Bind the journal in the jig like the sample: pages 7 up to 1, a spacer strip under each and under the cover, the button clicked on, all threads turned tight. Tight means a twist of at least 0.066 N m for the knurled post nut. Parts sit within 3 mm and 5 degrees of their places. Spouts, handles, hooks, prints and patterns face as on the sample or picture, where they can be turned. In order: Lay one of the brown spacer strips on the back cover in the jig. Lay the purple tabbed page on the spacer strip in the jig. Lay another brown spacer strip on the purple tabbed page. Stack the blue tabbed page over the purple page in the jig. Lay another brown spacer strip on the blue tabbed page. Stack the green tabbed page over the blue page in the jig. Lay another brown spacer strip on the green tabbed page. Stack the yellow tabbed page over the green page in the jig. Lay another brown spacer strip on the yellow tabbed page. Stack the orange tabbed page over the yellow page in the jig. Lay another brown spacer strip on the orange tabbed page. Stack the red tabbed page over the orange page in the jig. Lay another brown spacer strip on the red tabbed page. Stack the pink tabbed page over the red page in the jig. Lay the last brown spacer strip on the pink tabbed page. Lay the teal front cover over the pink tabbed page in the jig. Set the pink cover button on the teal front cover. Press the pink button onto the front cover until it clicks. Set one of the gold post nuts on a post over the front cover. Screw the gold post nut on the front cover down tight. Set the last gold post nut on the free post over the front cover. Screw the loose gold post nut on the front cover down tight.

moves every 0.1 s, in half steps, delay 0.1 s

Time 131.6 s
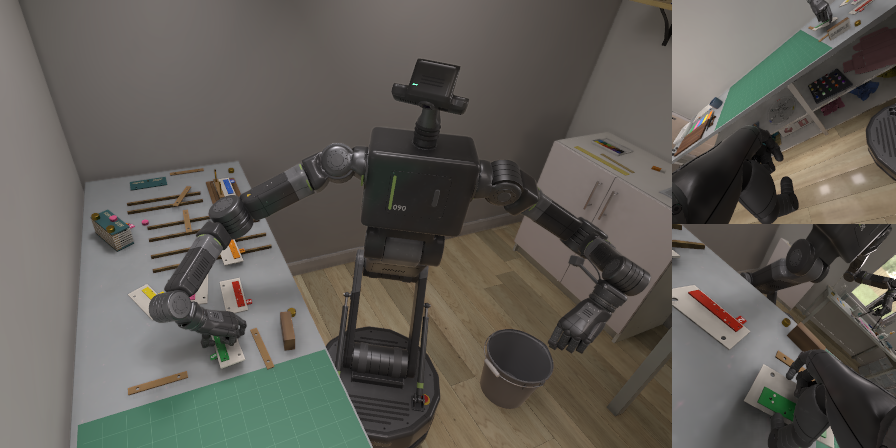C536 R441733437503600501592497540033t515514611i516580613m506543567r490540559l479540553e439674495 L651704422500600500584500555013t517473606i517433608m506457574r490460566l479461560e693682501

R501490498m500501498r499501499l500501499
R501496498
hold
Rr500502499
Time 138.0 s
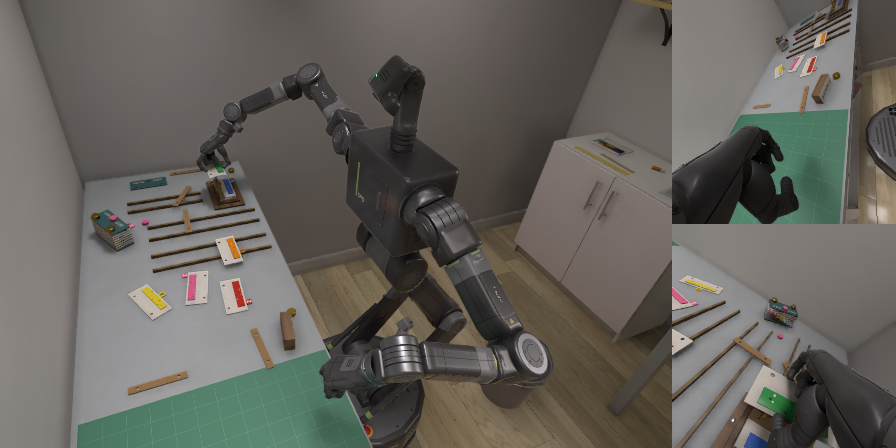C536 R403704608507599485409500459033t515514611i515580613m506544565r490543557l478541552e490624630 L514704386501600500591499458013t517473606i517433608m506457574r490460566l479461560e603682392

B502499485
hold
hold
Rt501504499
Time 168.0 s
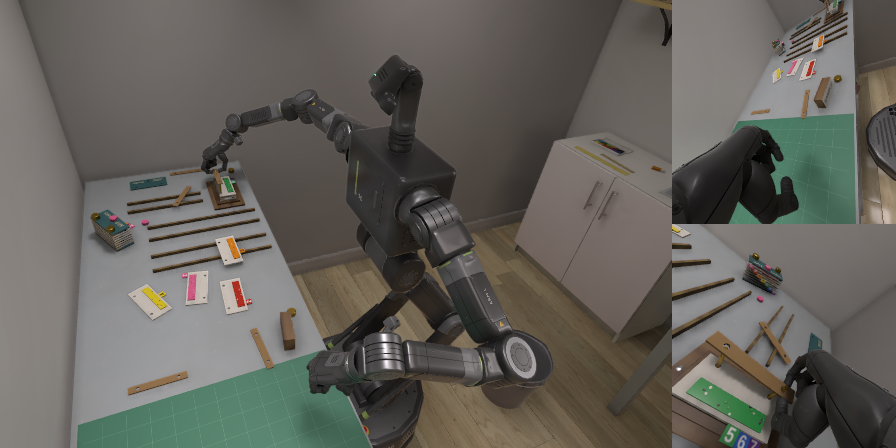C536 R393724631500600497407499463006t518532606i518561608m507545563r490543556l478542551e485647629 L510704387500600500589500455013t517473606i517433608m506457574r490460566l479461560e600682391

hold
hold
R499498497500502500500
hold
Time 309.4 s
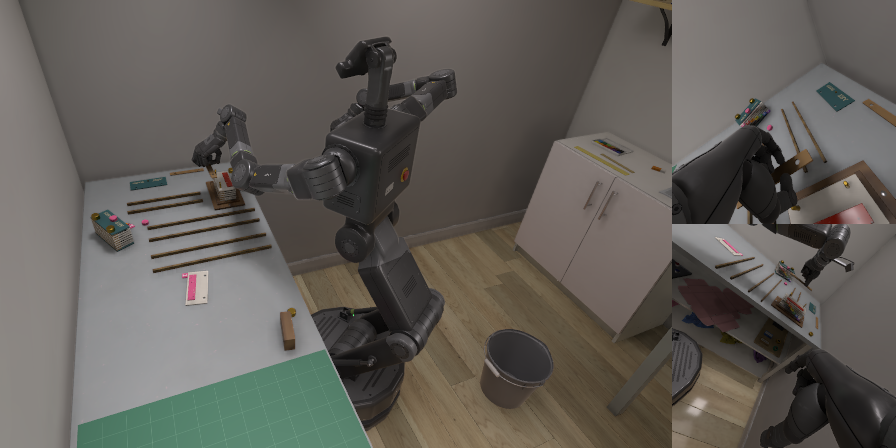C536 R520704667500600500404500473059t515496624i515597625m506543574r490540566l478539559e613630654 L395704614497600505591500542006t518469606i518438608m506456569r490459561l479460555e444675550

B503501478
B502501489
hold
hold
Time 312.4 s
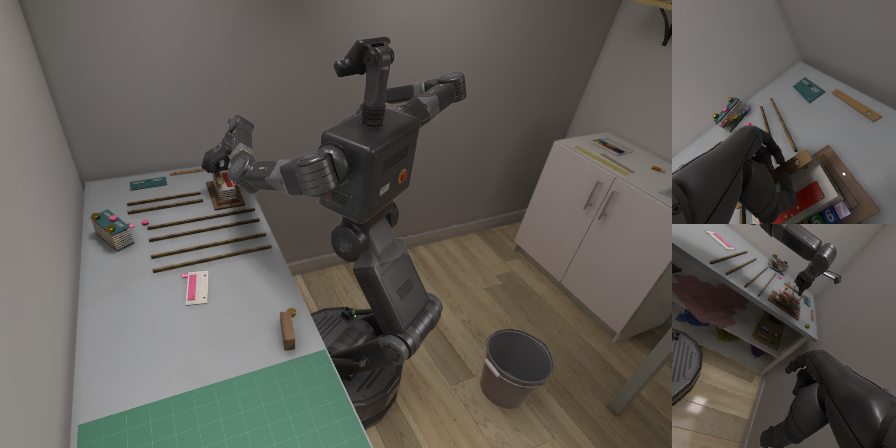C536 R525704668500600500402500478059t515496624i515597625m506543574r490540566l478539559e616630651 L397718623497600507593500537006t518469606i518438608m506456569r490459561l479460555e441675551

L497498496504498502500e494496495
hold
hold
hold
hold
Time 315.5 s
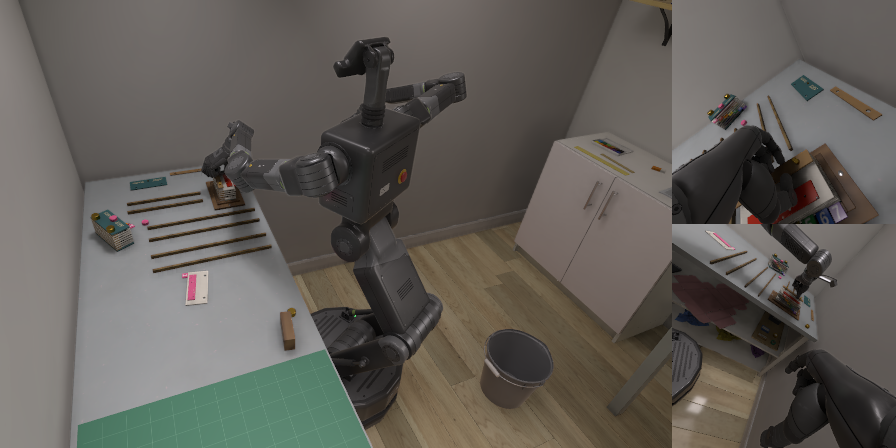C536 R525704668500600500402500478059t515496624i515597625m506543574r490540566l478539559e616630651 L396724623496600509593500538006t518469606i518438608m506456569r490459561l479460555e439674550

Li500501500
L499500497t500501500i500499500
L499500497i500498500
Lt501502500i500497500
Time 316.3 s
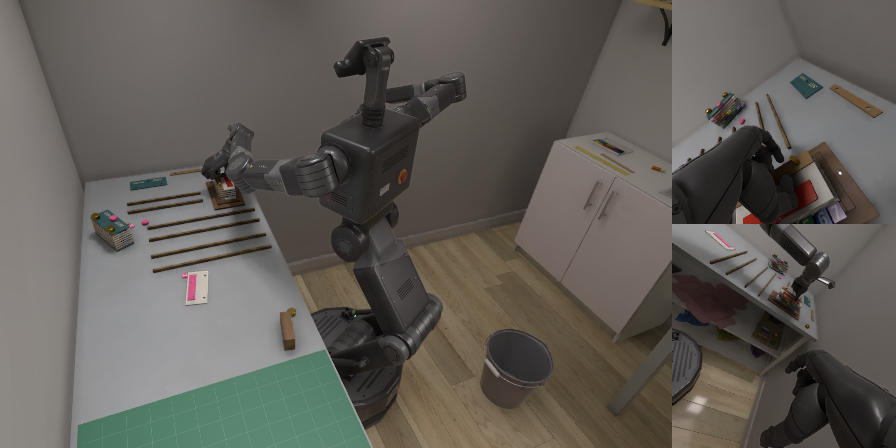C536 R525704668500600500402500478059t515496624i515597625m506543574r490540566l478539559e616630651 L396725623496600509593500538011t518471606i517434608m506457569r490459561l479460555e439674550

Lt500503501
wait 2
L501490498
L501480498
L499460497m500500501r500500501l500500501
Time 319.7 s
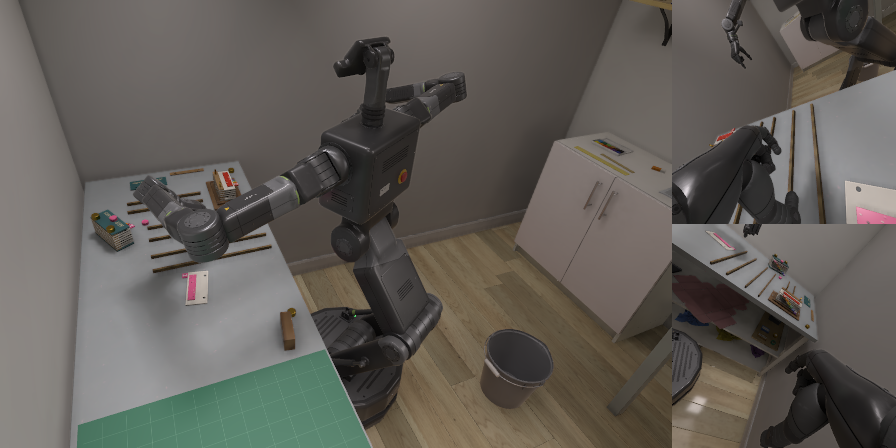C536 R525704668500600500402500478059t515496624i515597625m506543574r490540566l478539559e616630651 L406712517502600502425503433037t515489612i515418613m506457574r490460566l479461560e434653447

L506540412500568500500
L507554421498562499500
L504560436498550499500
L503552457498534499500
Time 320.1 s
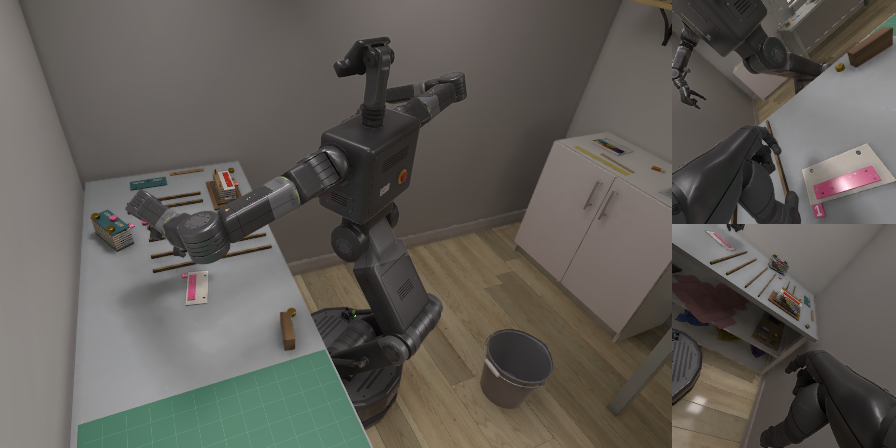C536 R525704668500600500402500478059t515496624i515597625m506543574r490540566l478539559e616630651 L407721501503600502405503470037t515489612i515418613m506457574r490460566l479461560e435655447

L501538474498522499500e494508508
L501524489e495502506
L499516497
L500510500
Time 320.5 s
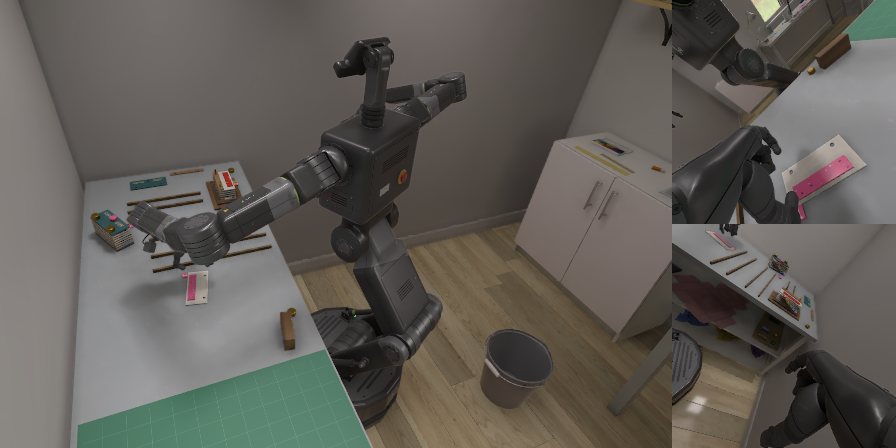C536 R525704668500600500402500478059t515496624i515597625m506543574r490540566l478539559e616630651 L408727498503600501402504479037t515489612i515418613m506457574r490460566l479461560e434656448

L500506500
hold
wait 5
L499500502
L498500504
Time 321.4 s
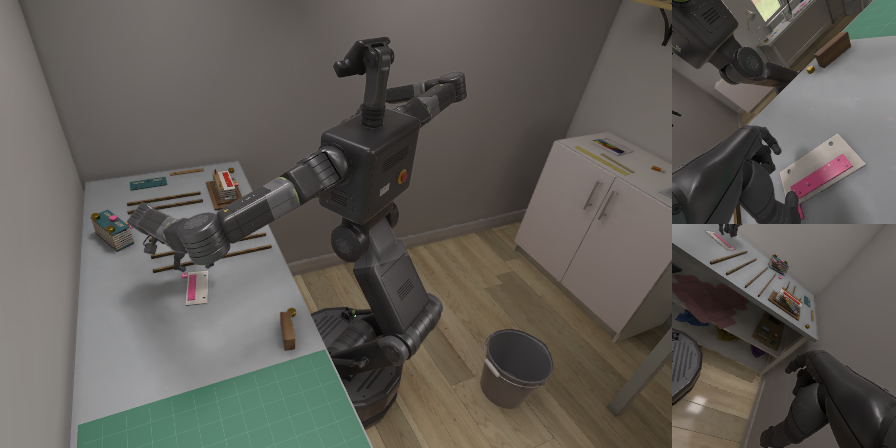C536 R525704668500600500402500478059t515496624i515597625m506543574r490540566l478539559e616630651 L408728497503600501402504479037t515489612i515418613m506457574r490460566l479461560e434656448

hold
hold
hold
L501500494t500502504i500497505
L503500484
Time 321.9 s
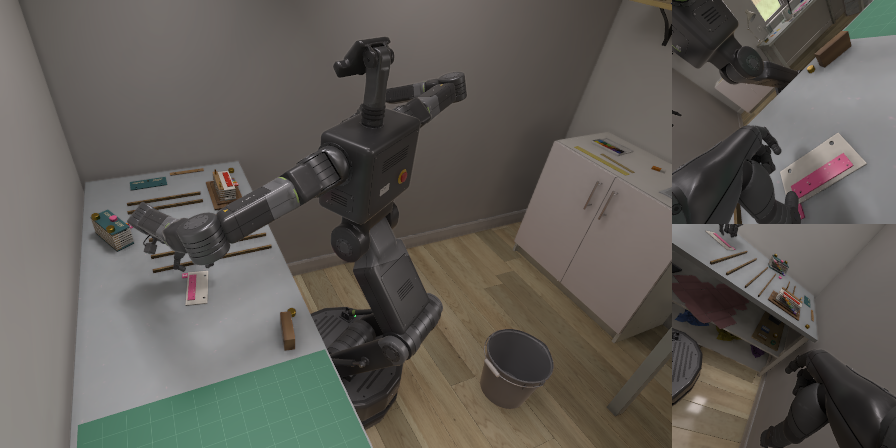C536 R525704668500600500402500478059t515496624i515597625m506543574r490540566l478539559e616630651 L408728497503600501402504479038t515489613i515417614m506457574r490460566l479461560e434656448

L507502466
L508506455t500501502
L507514457
L505524467
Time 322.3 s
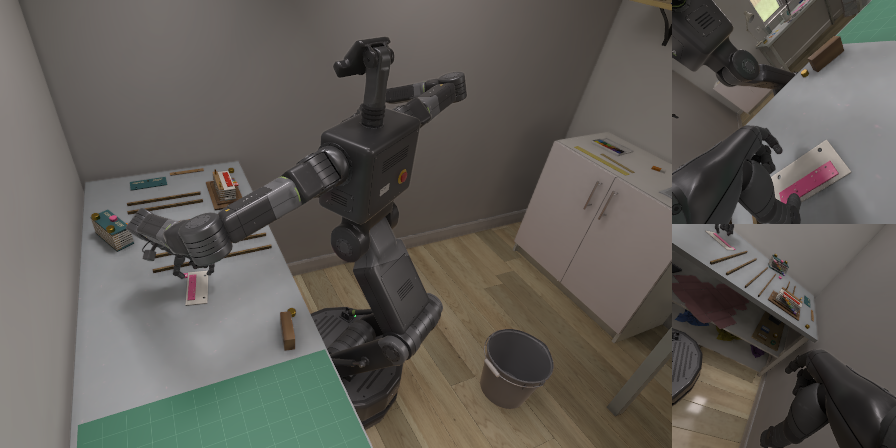C536 R525704668500600500402500478059t515496624i515597625m506543574r490540566l478539559e616630651 L409730490503600501402504479041t515491617i515415618m506457574r490460566l479461560e437653445

L502534481
L501540494
L499540502
L499534502
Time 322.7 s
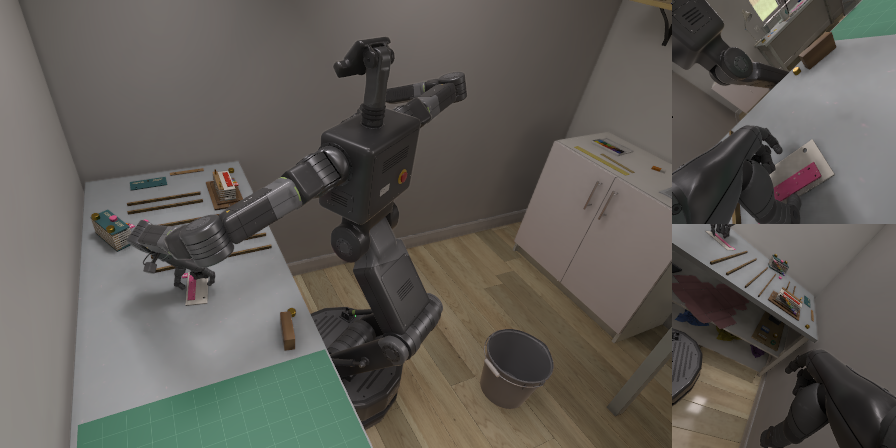C536 R525704668500600500402500478059t515496624i515597625m506543574r490540566l478539559e616630651 L410737487504600501402504479041t515492617i515415618m506457574r490460566l479461560e436655446

L499524502
L500518500500502500500t500498497i500503496
Lt500495493i500505492
Lt500496497i500502499
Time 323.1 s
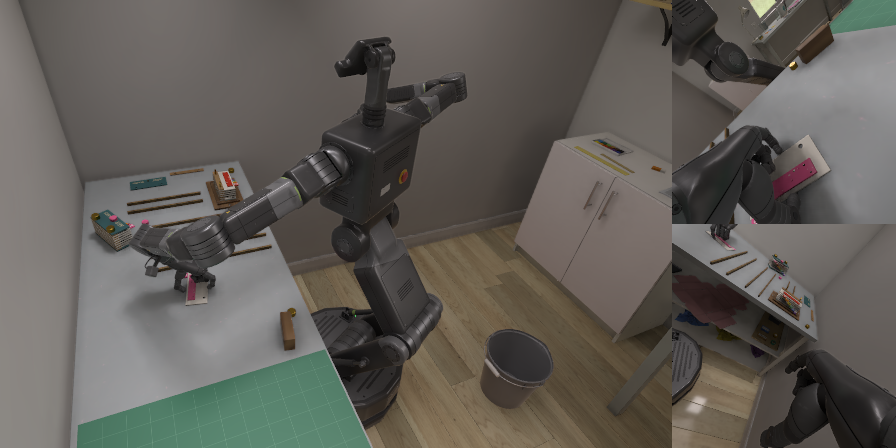C536 R526704668500600500402500478059t515496624i515597625m506543574r490540566l478539559e616630651 L409740487502600501402502479037t515489613i515418614m506457574r490460566l479461560e436656446

Lt500495499i500503500m500500498r500500499l500500499
L502504501499500497500i500505502m500500497r500500497l501500497
L502502501i501505500m500500497
L501496503m500500497r500500497l501500497
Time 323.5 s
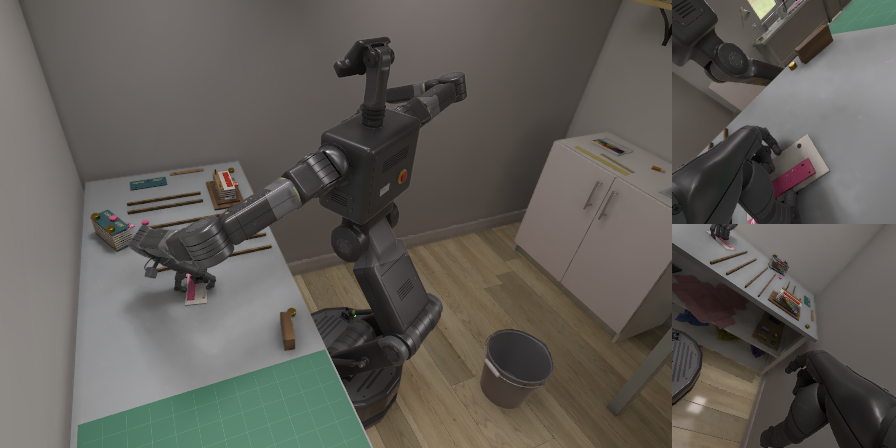C536 R525704668500600500402500478059t515496624i515597625m506543574r490540566l478539559e616630651 L409740487503600501402503479035t515488611i515419614m506457571r490460563l479461557e436657446

L499482502t501495501m500500497r500500497l500500498
L499470502t500495499m500500497l500500498
L499462502t500496499i500503499m500500497r500500497l500500498
L500462500m500500497l500499498
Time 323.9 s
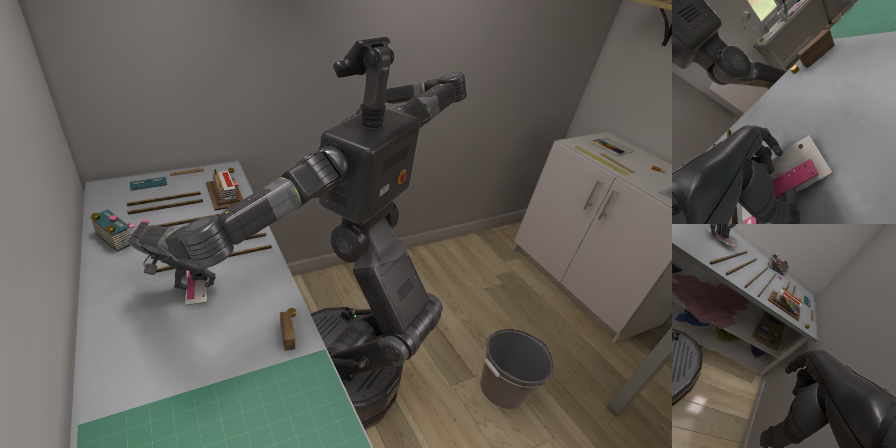C536 R525704668500600500402500478059t515496624i515597625m506543574r490540566l478539559e616630651 L409735487503600501402503479032t515485612i515420614m506457568r490460560l479461555e437655445

L500470500m500500497r500499498
L499482502m500499498l500499499
L499492502l500499499
Lr499499499
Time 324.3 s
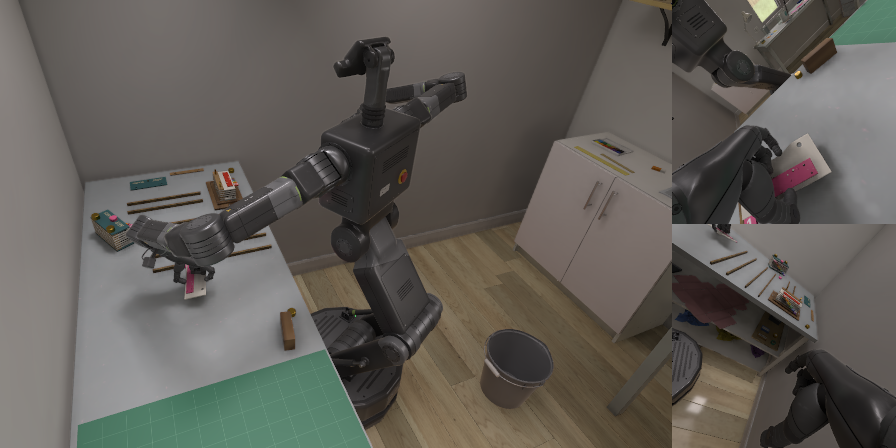C536 R525704668500600500402500478059t515496624i515597625m506543574r490540566l478539559e616630651 L410731487503600501402503479032t515485611i515421614m506456565r490459558l478459553e437653444

hold
Lr500499499
Lr500499499
L499492506500496500500
L498482514500492500500
L497460530499480502500
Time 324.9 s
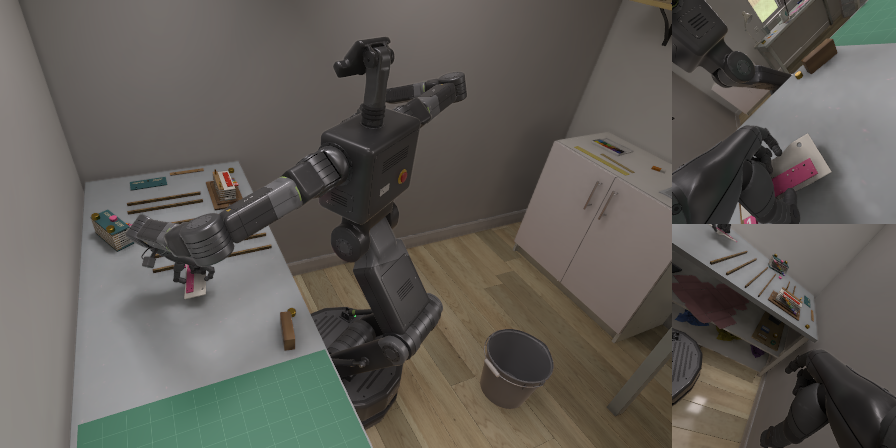C536 R525704668500600500402500478059t515496624i515597625m506543574r490540566l478539559e616630651 L410730488503600501403503478032t515485611i515421614m506456565r490458557l478459552e437652444

L497434547497466501500
L497422567497454501500
L497426585497442501500
L496444596496434500500
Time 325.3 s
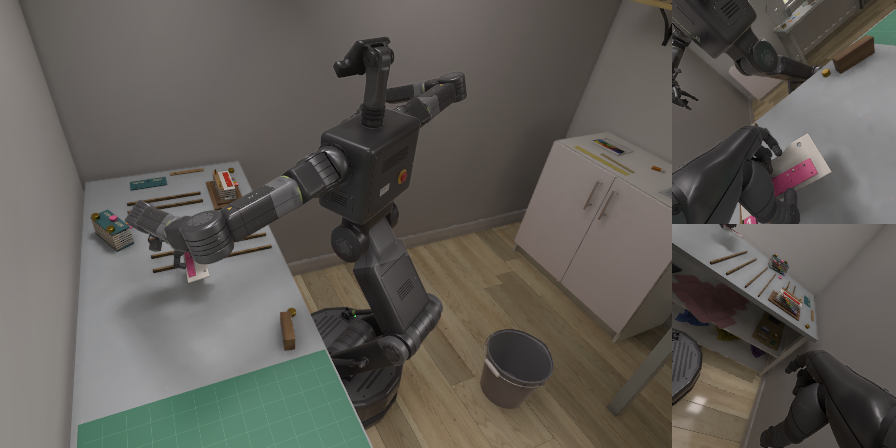C536 R525704668500600500402500478059t515496624i515597625m506543574r490540566l478539559e616630651 L409717499502600500411502454032t515485611i515421614m506456565r490458557l478459552e438649442

L494466597496432500500
L495486599496430498500
L493496599498430499500
L495500599498430499500
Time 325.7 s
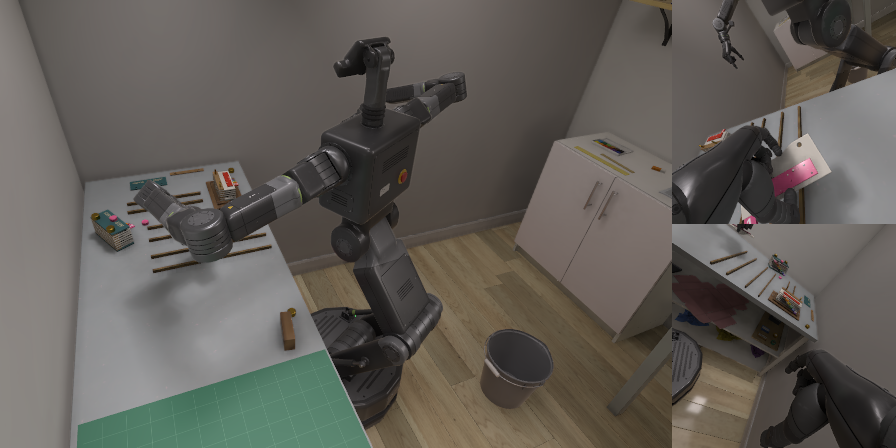C536 R525704668500600500402500478059t515496624i515597625m506543574r490540566l478539559e616630651 L408711518503600497442500418032t515485611i515421614m506456565r490458557l478459552e437650444

L495500599496430500500
L495500599496430498500e478514527
L493502599496430498500e476520531
L493502599498428499500e471522542
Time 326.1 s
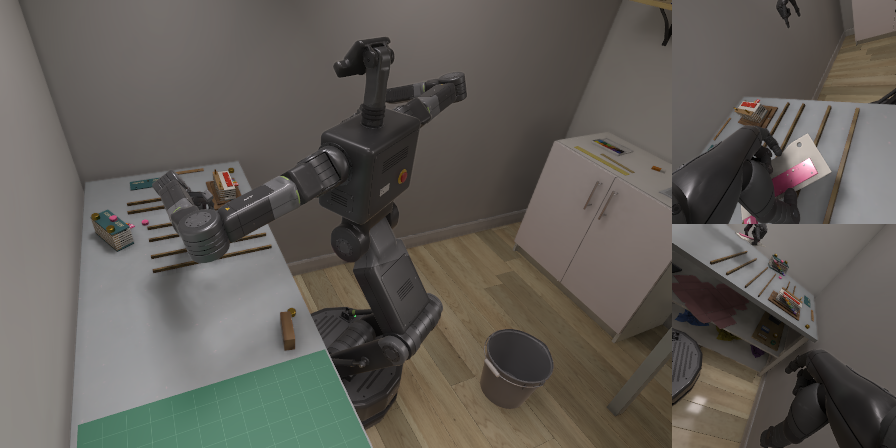C536 R525704668500600500402500478059t515496624i515597625m506543574r490540566l478539559e616630651 L407711537506600496487497401032t515485611i515421614m506456565r490458557l478459552e433653449

L495502599498430499500e469532552
L493502599499430497500
L493502599499430497500
L494500597499430497500
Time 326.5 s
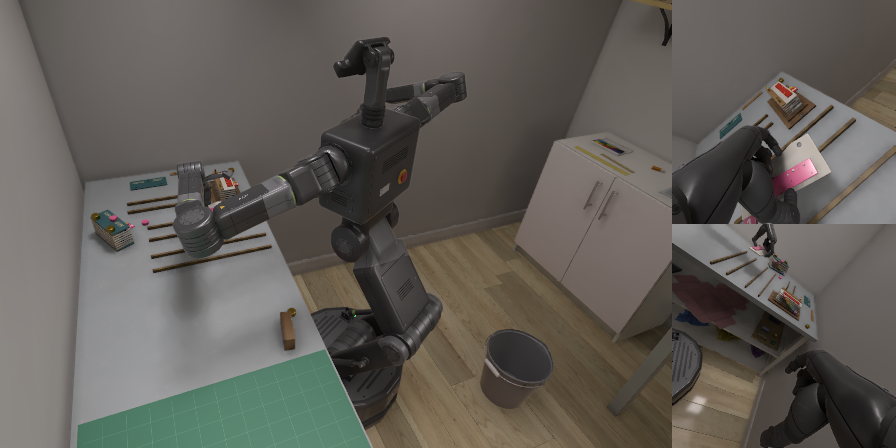C536 R525704668500600500402500478059t515496624i515597625m506543574r490540566l478539559e616630651 L407711557510600498535495406032t515485611i515421614m506456565r490458557l478459552e426661461

L494500597499430497500
L494500597499428497500
L494500597499430497500
L495500595500430496500
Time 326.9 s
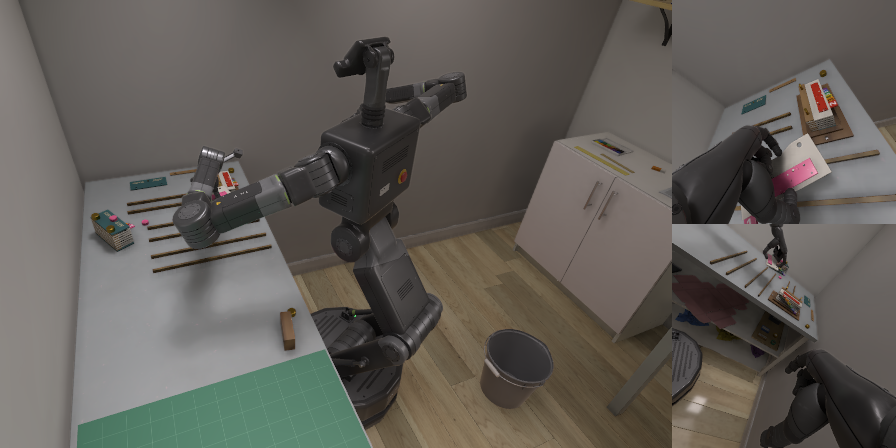C536 R525704668500600500402500478059t515496624i515597625m506543574r490540566l478539559e616630651 L406711577512599503575493434032t515485611i515421614m506456565r490458557l478459552e421670484

L495500595502430496500e494524634
L496500593502430496500
L496500593501430498500
L496502591501430498500
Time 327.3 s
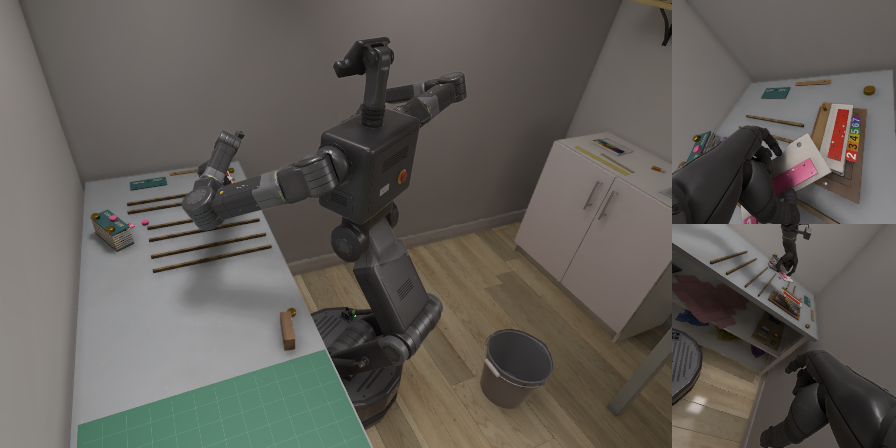C536 R525704668500600500402500478059t515496624i515597625m506543574r490540566l478539559e616630651 L405711597512599510597490477032t515485611i515421614m506456565r490458557l478459552e421674511

L496500593504432497500
L497502585504436497500
L497504572503446499500
L498512555502458501500
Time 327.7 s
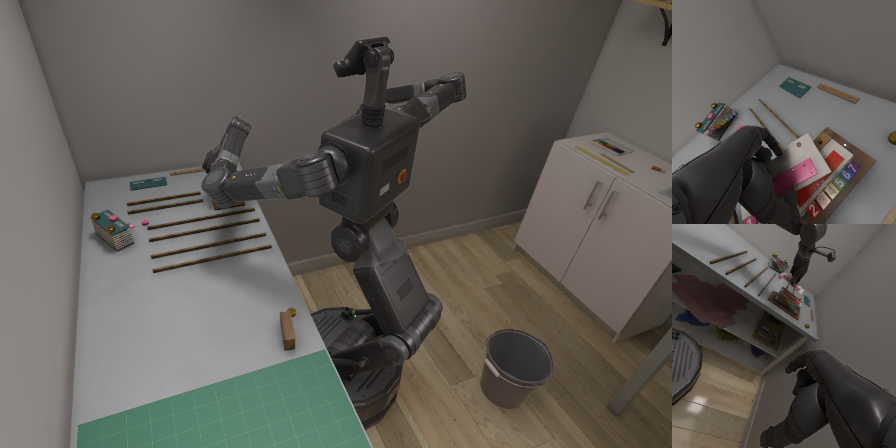C536 R525704668500600500402500478059t515496624i515597625m506543574r490540566l478539559e616630651 L404712616508598516597488522032t515485611i515421614m506456565r490458557l478459552e430673538

L499520535504472502500
L500524518502484501500
L500520504
L498512499
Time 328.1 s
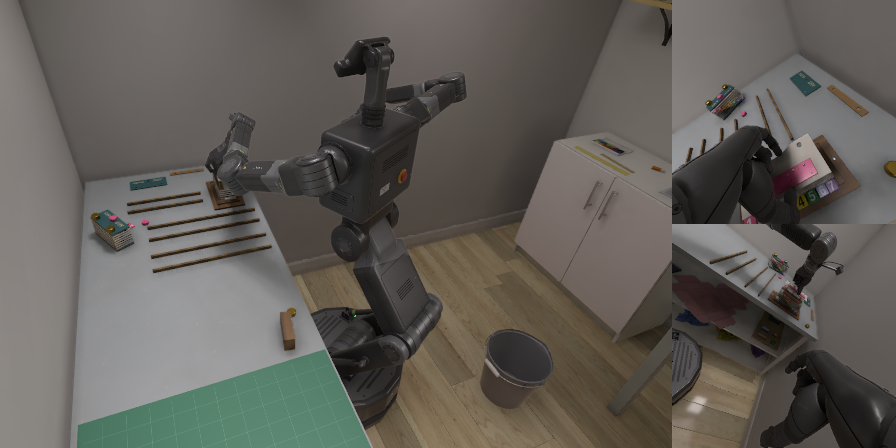C536 R525704668500600500402500478059t515496624i515597625m506543574r490540566l478539559e616630651 L404716623505598518591488539032t515485611i515421614m506456565r490458557l478459552e435673546

L499508497
hold
hold
hold
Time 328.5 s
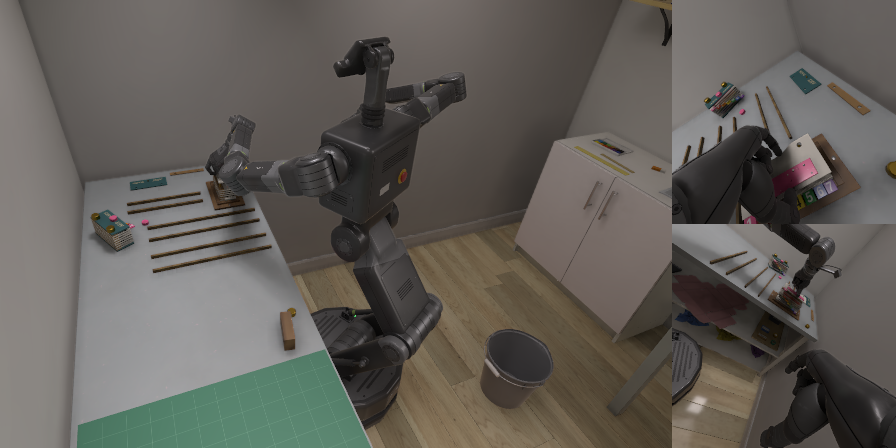C536 R525704668500600500402500478059t515496624i515597625m506543574r490540566l478539559e616630651 L404718623505598518591488539032t515485611i515421614m506456565r490458557l478459552e435673546

hold
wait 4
L501498494
hold
hold
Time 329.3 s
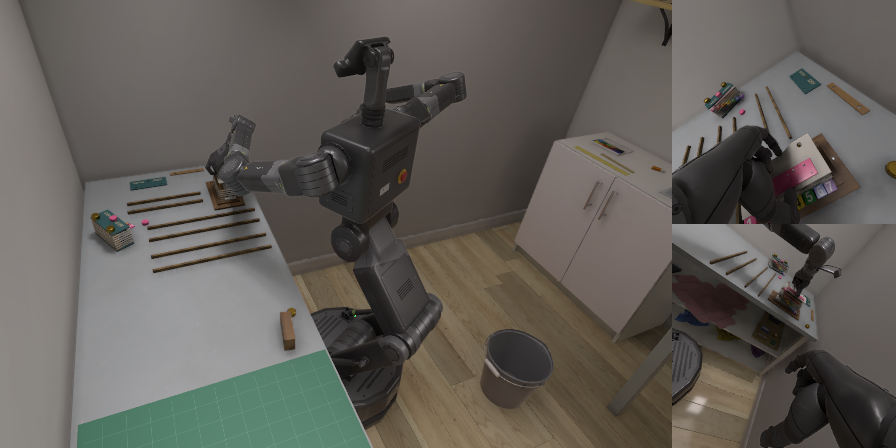C536 R525704668500600500402500478059t515496624i515597625m506543574r490540566l478539559e616630651 L404718623505598518591489539032t515485611i515421614m506456565r490458557l478459552e435674545

hold
L500498496502500501500
L500496496504500502500e493496492
L499498493
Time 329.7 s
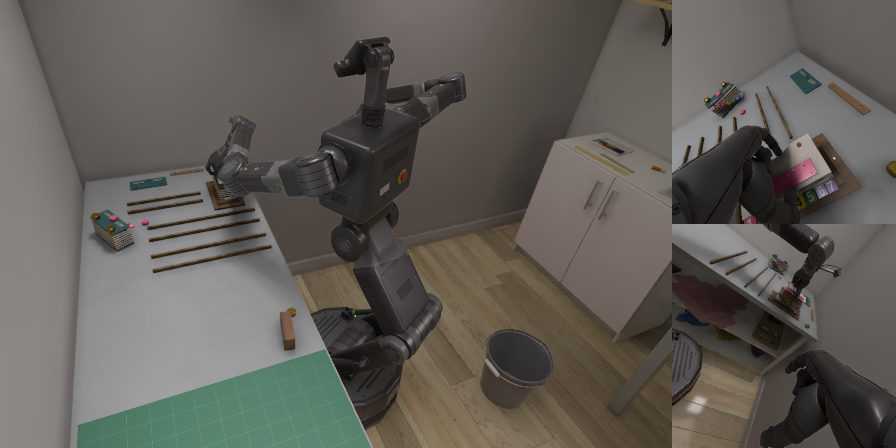C536 R525704668500600500402500478059t515496624i515597625m506543574r490540566l478539559e616630651 L404718622504598519591489539032t515485611i515421614m506456565r490458557l478459552e434674544

L497496492504500502500
Lt499498500
L499498497
hold
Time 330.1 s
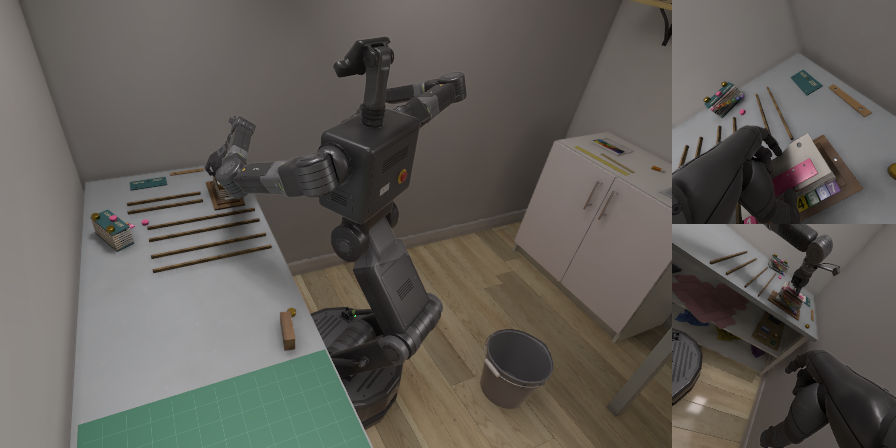C536 R525704668500600500402500478059t515496624i515597625m506543574r490540566l478539559e616630651 L403717622504598520592489539033t514486611i515421614m506456565r490458557l478459552e433674543

hold
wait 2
L500498500
hold
L500500500t501497499
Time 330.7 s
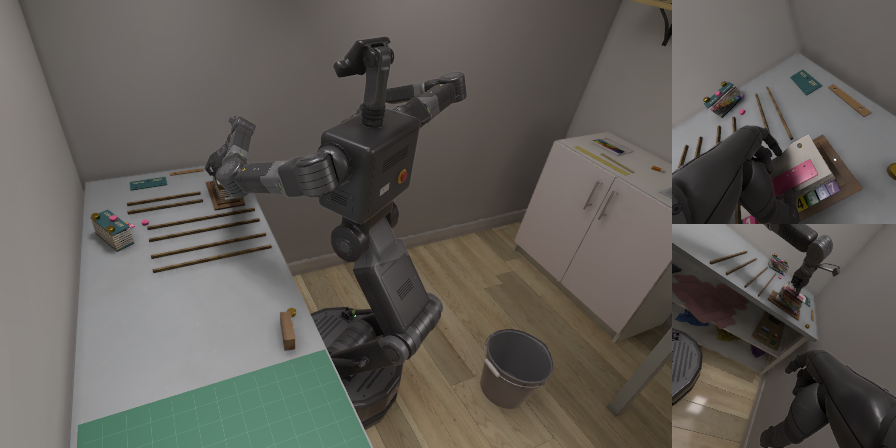C536 R525704668500600500402500478059t515496624i515597625m506543574r490540566l478539559e616630651 L403718622504598520592489539033t514486611i515421614m506456565r490458557l478459552e434674543

L501502498
L501506498
L499508497t500498500
L495508496
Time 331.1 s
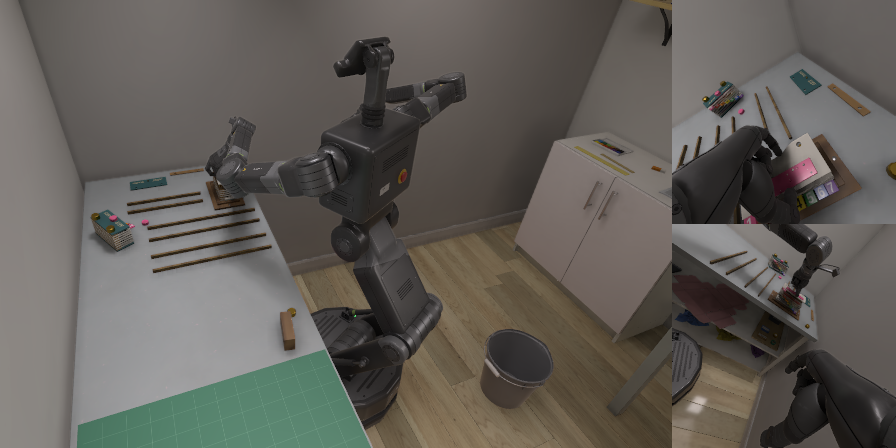C536 R525704668500600500402500478059t515496624i515597625m506543574r490540566l478539559e616630651 L403719622504598520592489539032t515485611i515421614m506456565r490458557l478459552e434674543

L497506496
hold
L504502502
hold
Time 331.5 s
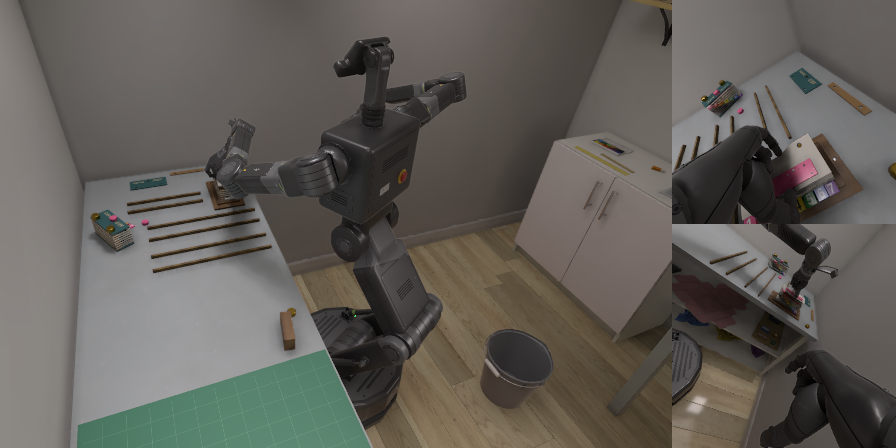C536 R525704668500600500402500478059t515496624i515597625m506543574r490540566l478539559e616630651 L403720622503598520592489539033t515486611i515421613m506456565r490458557l478459552e434675543

L503502499
L500502496
L500502496
L499502497
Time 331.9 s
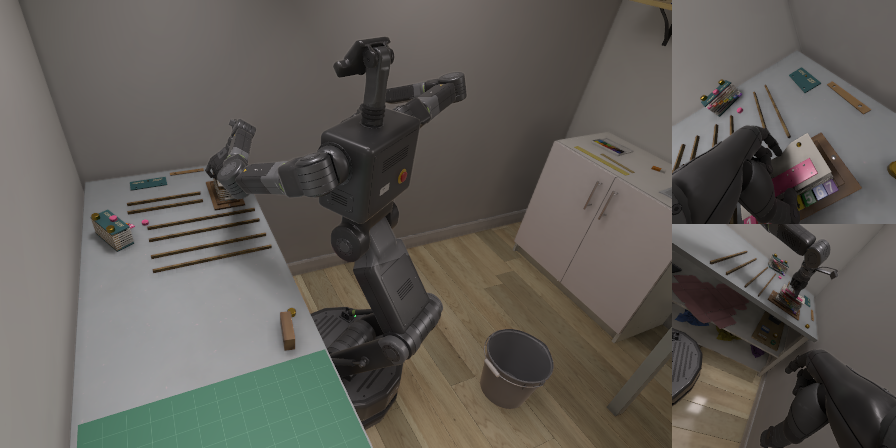C536 R525704668500600500402500478059t515496624i515597625m506543574r490540566l478539559e616630651 L403721622504598520592489539032t515485611i515421613m506456565r490458557l478459552e434675543

hold
L499500497
hold
hold
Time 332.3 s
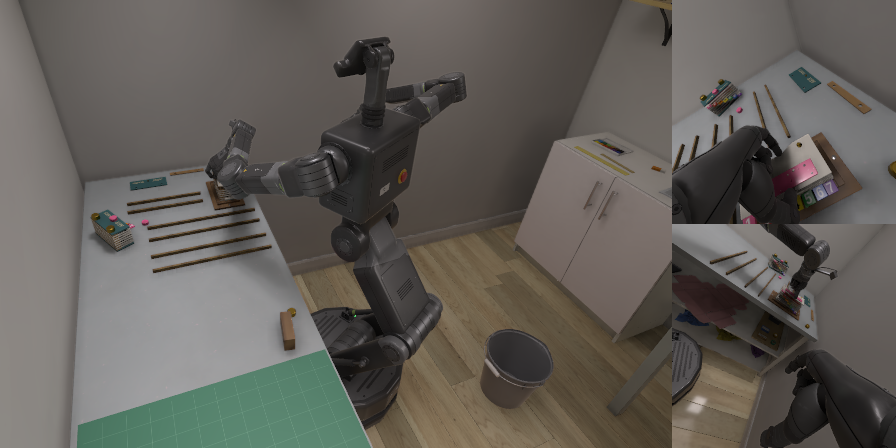C536 R525704668500600500402500478059t515496624i515597625m506543574r490540566l478539559e616630651 L403721622503598520592489539032t515485611i515421613m506456565r490458557l478459552e435675543

L499498497498500499500
hold
L499500497498500499500
L500500496498500499500
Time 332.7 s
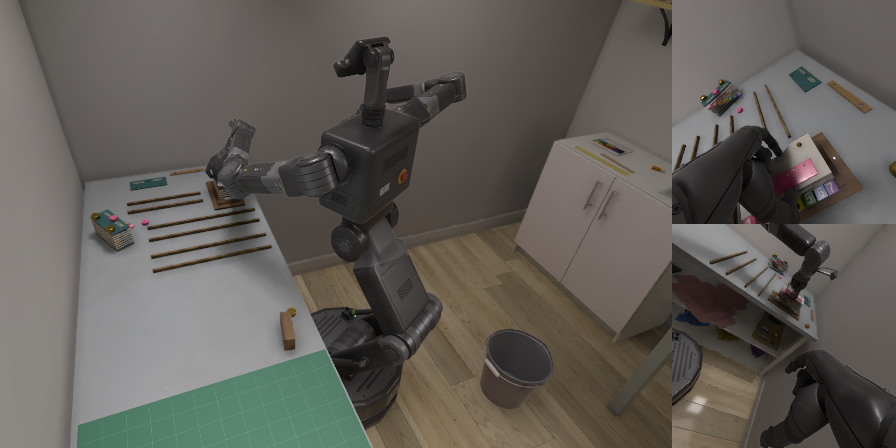C536 R525704668500600500402500478059t515496624i515597625m506543574r490540566l478539559e616630651 L403721622504598519591489539032t515485611i515421613m506456565r490458557l478459552e435675544

L502498496t500499500i500501500
L501494498t500501501i500499501
Lt500501503i500498503
Lt500502504i500498504
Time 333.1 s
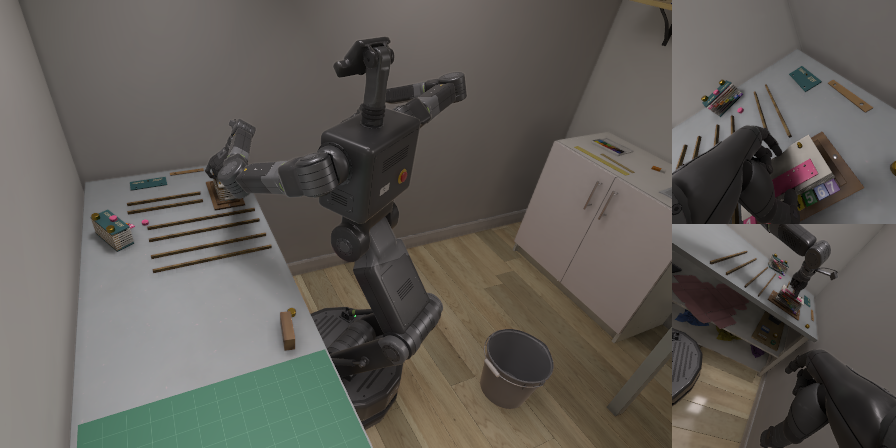C536 R525704668500600500402500478059t515496624i515597625m506543574r490540566l478539559e616630651 L403721622504598518591489539034t515486613i515419615m506456565r490458557l478459552e435674544

Lt500503505i500498505
L499498497t500504506i500494509m500500501r500500501l500500501
Lt500507509i500492509m500501505r500500502l500500503
Lt502505506i501493506m500500506r500502506l501502505
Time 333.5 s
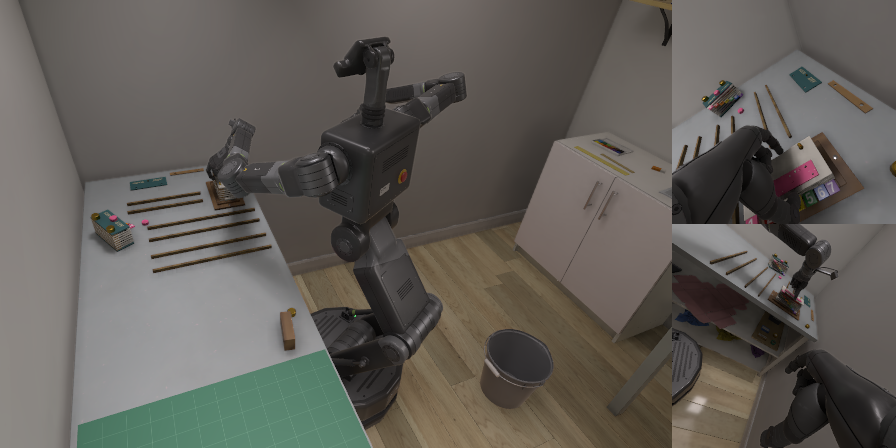C536 R525704668500600500402500478059t515496624i515597625m506543574r490540566l478539559e616630651 L403721622504598518591489539043t515492621i515412625m506456566r490458558l478459553e435674544

Li500498501m500500506
Lt502502501m500500505r500500504l500500502
Lt502509501i500495499r500500502l500500502
Lt498508500r500500502
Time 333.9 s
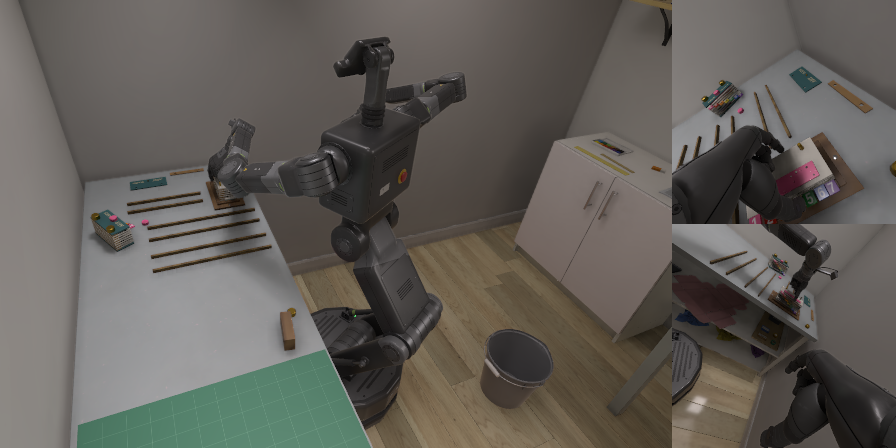C536 R525704668500600500402500478059t515496624i515597625m506543574r490540566l478539559e616630651 L403721622504598519591489539050t517497625i515408626m506456574r490459564l478460558e435674544

Lr500500502l501501502
Lr500500502
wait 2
L501490498
L501480498
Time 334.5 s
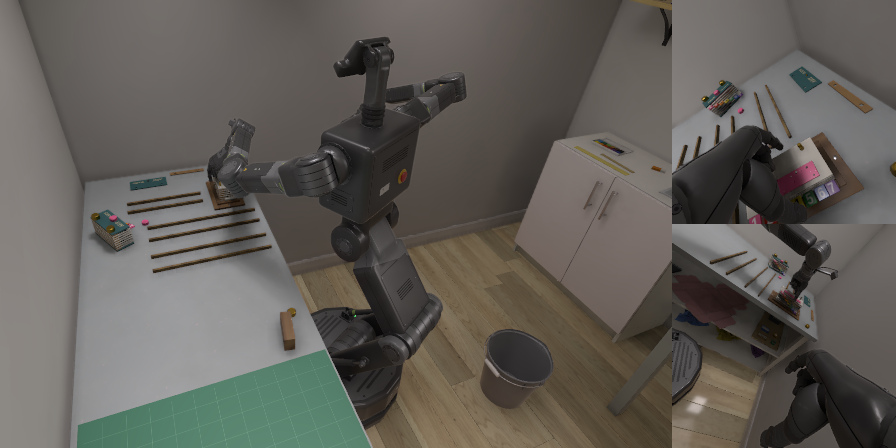C536 R525704668500600500402500478059t515496624i515597625m506543574r490540566l478539559e616630651 L403720622504598519591489539058t515503624i515404626m506456574r490460566l479461560e435674544

L503468495
L503462488
L509462476
L515470463
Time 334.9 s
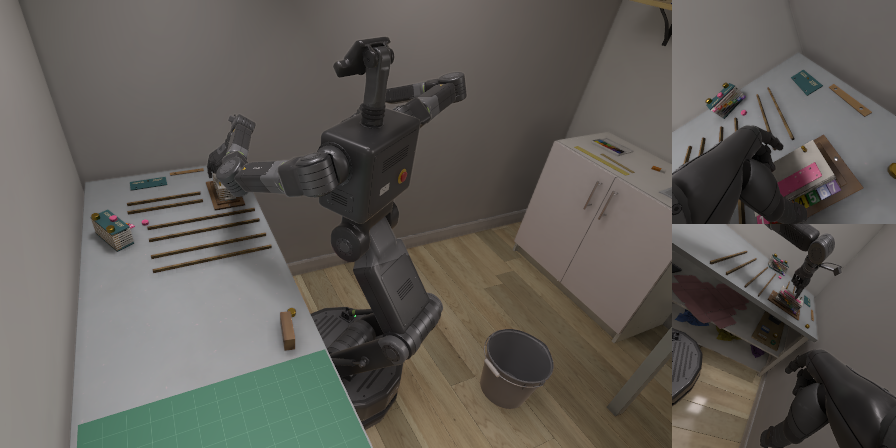C536 R525704668500600500402500478059t515496624i515597625m506543574r490540566l478539559e616630651 L404714621504598519591489539058t515503624i515404626m506456574r490460566l479461560e433673542

L517478459e481500466
L513484468e482494474
L506490483e488492488
hold
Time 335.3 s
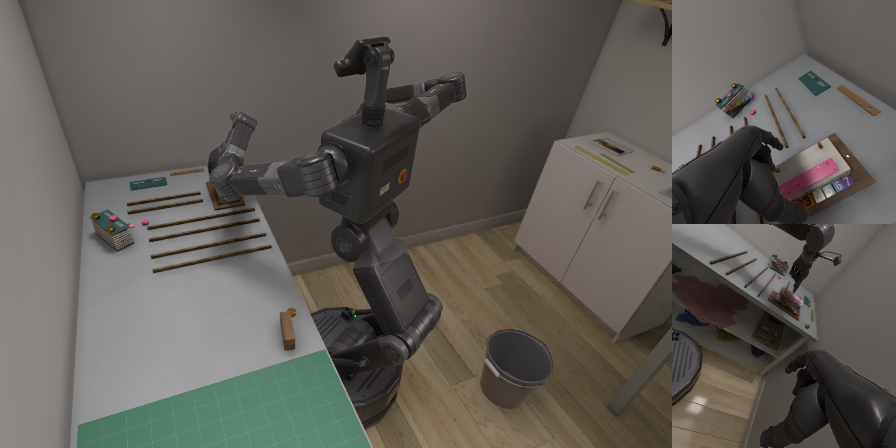C536 R525704668500600500402500478059t515496624i515597625m506543574r490540566l478539559e616630651 L406710614504598519591489539058t515503624i515404626m506456574r490460566l479461560e429672537

L501498498
hold
hold
hold
L497486488500504500500t500494500i499505500e489486490
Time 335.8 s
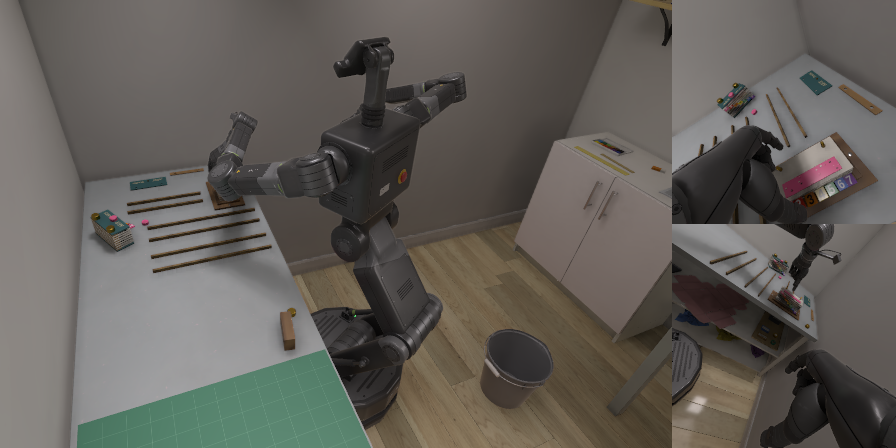C536 R525704668500600500402500478059t515496624i515597625m506543574r490540566l478539559e616630651 L407710614504598519591489539058t515503624i515404626m506456574r490460566l479461560e429672537

L492476474498508499500t501491496i500511493e477474474
L482466449498514499500t500488489i500511490e465474448
L475468426497520501500t501487483i501510484e464484423
L468478400495526502500t501490486i501510488e462492393
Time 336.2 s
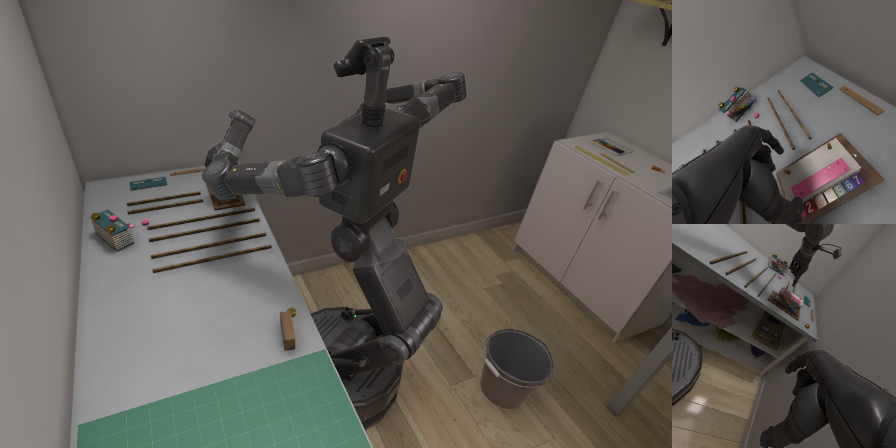C536 R525704668500600500402500478059t515496624i515597625m506543574r490540566l478539559e616630651 L404706608505598517594489532039t515490617i515417617m506456574r490460566l479461560e423668526

L465490383495530502500t501489492i501510493e467494374
L461500373495534502500t501490498i501510498e477494358
L461498373495534502500t501488499i501510499e488486357
L459496372494534504500t501492500i501505500e500478356
